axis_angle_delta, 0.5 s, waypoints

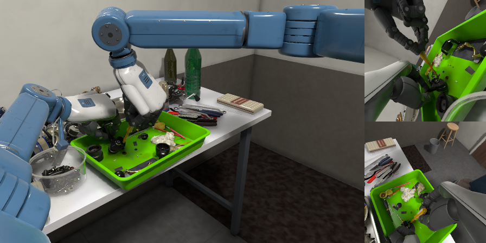R 833 -193 137, 52 6 -85, -71 -53 -46, 0, tips 21 53 176, 33 80 178, 8 65 173, -14 61 80, -31 59 72. L 959 -166 51, 39 -38 -84, 19 93 -32, 0, tips 24 -53 176, 25 -80 177, 9 -64 89, -14 -61 79, -31 -59 73. Camera 205 203 492, 66 -61 -44, -68 -74 0

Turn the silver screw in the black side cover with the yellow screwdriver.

right position: -0.3 -0.1 0.7; rotation: 0.52 0.59 0.61 0.2; thumb: 0.5 2.1 -0.7; index: -0.4 -2.0 -0.8; middle: 0.0 -0.1 -0.1; ring: -0.1 0.0 0.0; little: 0.1 0.0 0.0
left position: -0.1 0.0 -0.7; rotation: 0.93 0.33 -0.14 0.4; thumb: 0.4 -2.3 -0.8; index: 0.3 2.6 -1.1; middle: 0.0 0.0 0.0; ring: -0.1 0.0 0.0; little: 0.1 0.0 0.0
